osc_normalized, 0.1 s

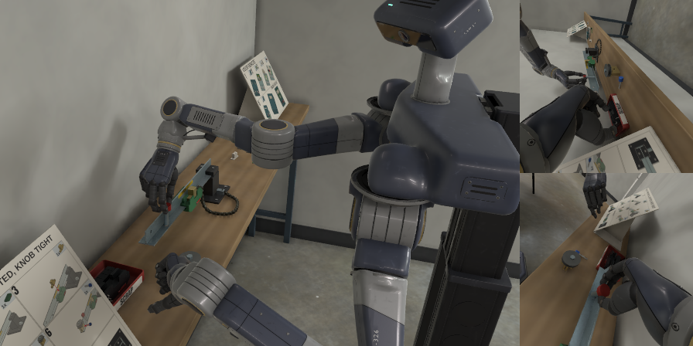R 593 -40 137, 0 0 -100, 4 100 0, 19, tips 14 30 124, 24 64 125, 6 62 125, -10 40 61, -21 40 55. L 468 247 113, 71 1 -71, -4 100 -2, 20, tips 15 -22 124, 15 -71 125, 7 -44 74, -10 -40 66, -21 -39 59. Base. Camera 133 861 721, 21 -87 -44, -96 -26 5

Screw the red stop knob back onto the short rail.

[0.000, 0.000, 0.000, -0.005, -0.004, -0.324, 0.91, 0.006, 0.003, -0.002, 0.000, 0.000, 0.000, 0.000, 0.000, 0.000, 0.000, 0.000, 0.000, 0.000, 0.000, 0.000, 0.000, 0.000, 0.000, 0.000, 0.000, 0.000, 0.58, 0.000, 0.000, 0.000, 0.000, 0.000, 0.000, 0.000, 0.000, 0.000, 0.000, 0.000, 0.000, 0.000, 0.000, 0.000, 0.000, 0.000, 0.000]
